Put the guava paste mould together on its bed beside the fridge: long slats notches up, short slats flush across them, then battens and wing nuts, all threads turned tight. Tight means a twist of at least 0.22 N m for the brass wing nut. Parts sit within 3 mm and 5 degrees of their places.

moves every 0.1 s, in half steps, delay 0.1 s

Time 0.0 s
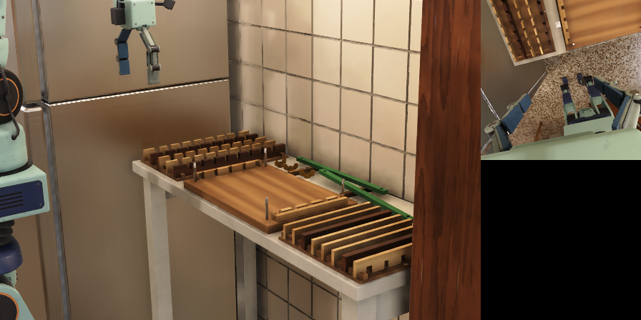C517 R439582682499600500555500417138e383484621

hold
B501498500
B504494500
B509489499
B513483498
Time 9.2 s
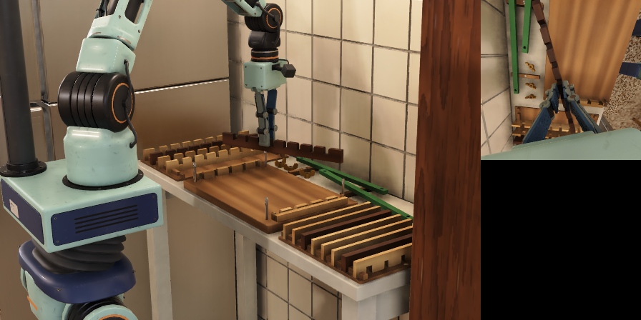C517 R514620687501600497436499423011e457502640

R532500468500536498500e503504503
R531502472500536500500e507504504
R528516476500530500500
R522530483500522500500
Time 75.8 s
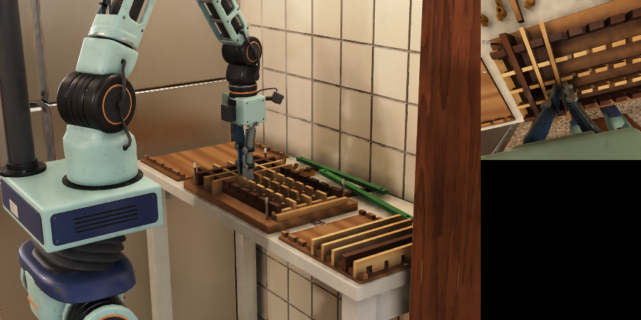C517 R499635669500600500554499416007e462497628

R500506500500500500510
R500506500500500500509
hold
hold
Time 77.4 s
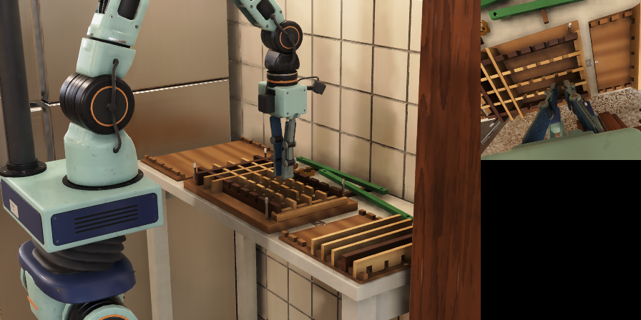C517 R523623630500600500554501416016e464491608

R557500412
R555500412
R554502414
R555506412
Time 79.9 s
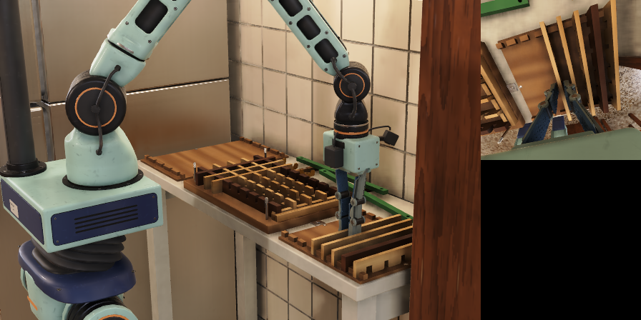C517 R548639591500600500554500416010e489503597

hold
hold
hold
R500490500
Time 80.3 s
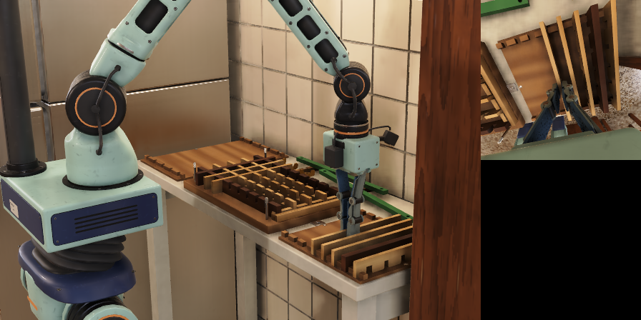C517 R548639591500600500554500416007e489503597

R500470498
R494448507
R485432521
R472430543
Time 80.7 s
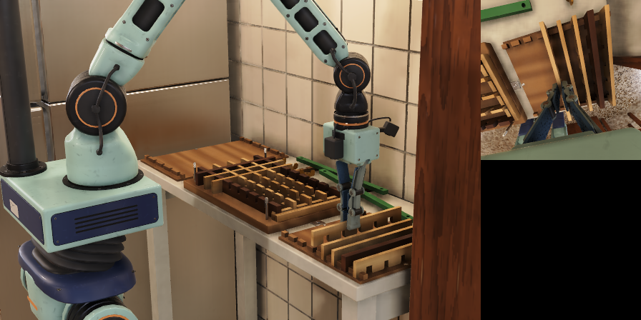C517 R547631592500600500554500416007e482498597

R461440563
R452460577
R448482585
R445494590
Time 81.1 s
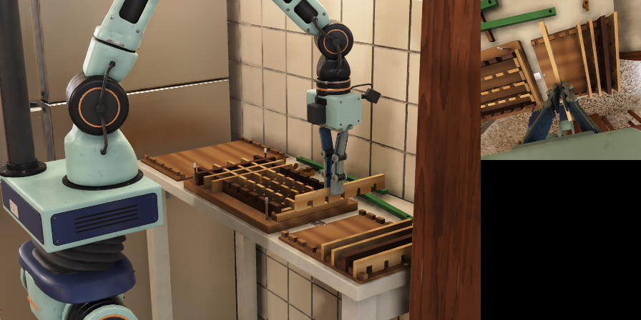C517 R537619609500600500553500416007e470492601

R442500592
R442500592
R443500590
R445500590
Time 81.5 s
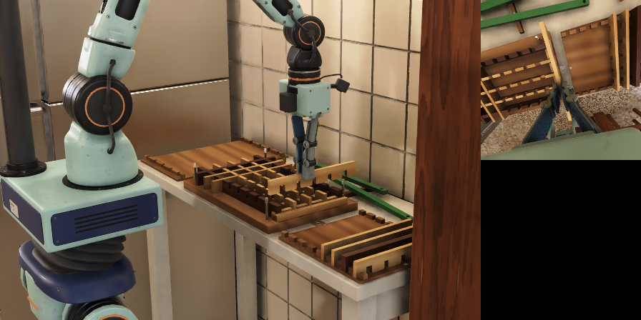C517 R526619626500600499553499416007e463490606

R443500590
R443500590
R442500592
R445502590
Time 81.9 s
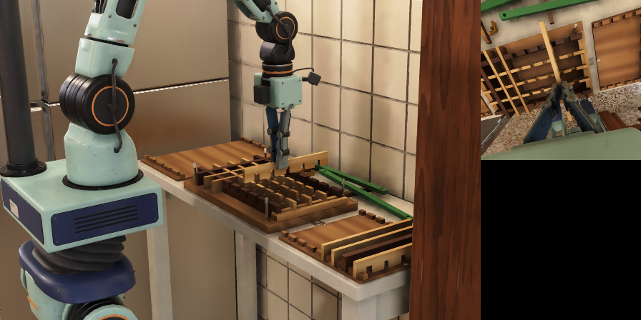C517 R514619645500600499553499415007e459490611

R445508588
R458518568
R478530536
R493528511
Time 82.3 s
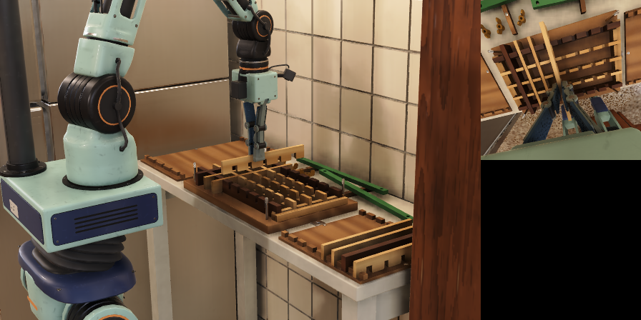C517 R504622662500600499554499416007e459492618

R500516500
hold
hold
R500506498
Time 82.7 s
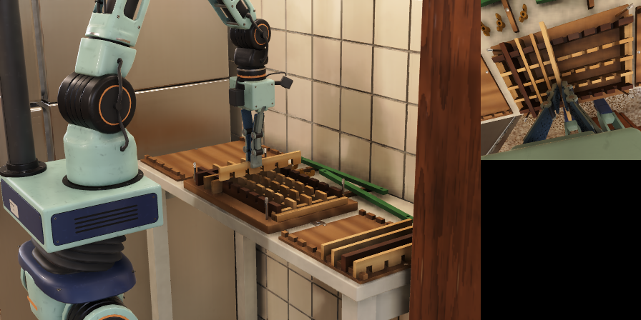C517 R504625662500600500554500416007e460492619

R501514496502500500500
R500518498
R500518500
R500520500
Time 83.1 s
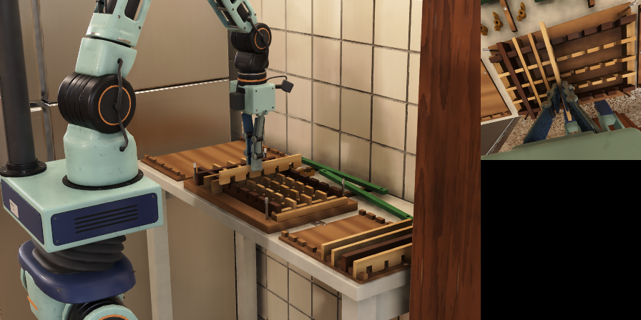C517 R504628662500600501554501416007e462493620

R500520500
R500520500
R500520500
R500520500
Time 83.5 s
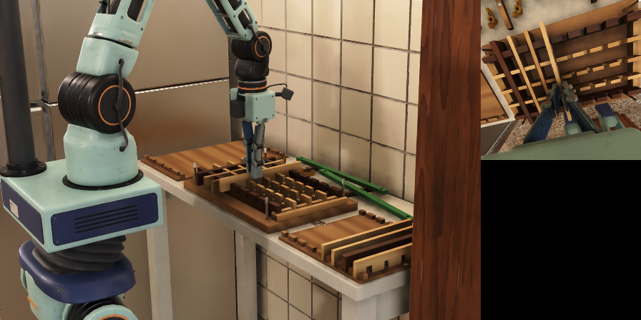C517 R504633662500600500554500416007e464495622

R500518500
R500510500
hold
hold
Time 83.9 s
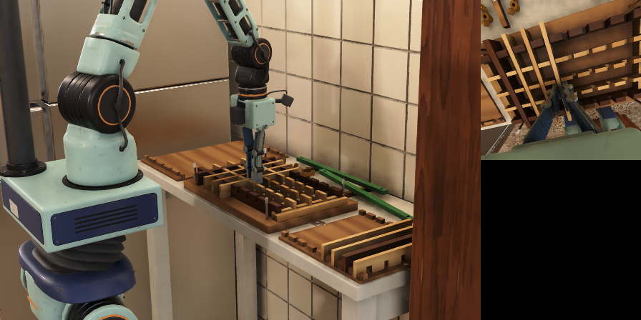C517 R504635661500600501554501416007e465496623

R500504502500500500510
R500504502500500500509
hold
hold
R500490498
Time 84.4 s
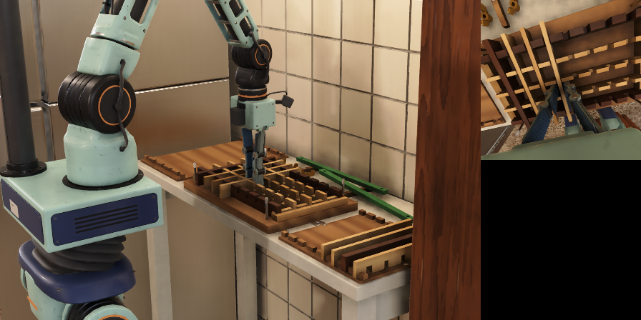C517 R504636662500600500554501416016e465496624

R501472496
R510458482
R529452455
R544458432
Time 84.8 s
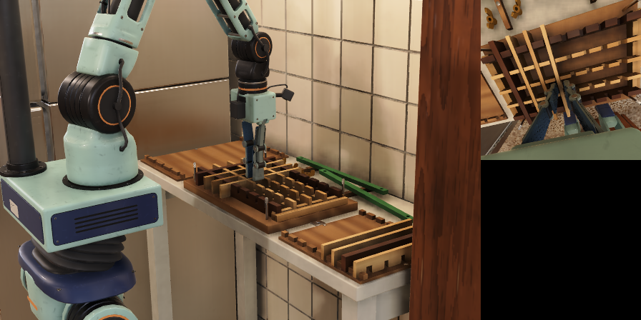C517 R506628657500600501554501416016e462493618

R551470419
R552484415
R554494414498500500500
R554498414
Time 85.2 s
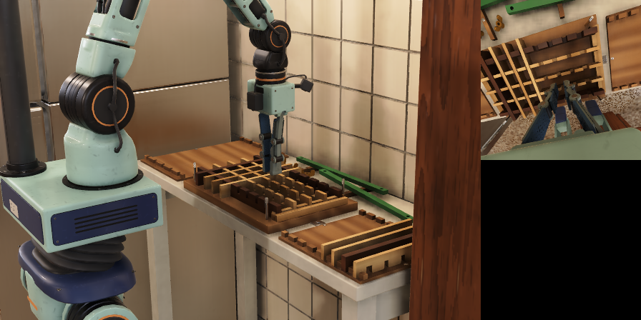C517 R516624642500600501554501416016e463491609

R554500416
R554500416
R554500414
R554500414
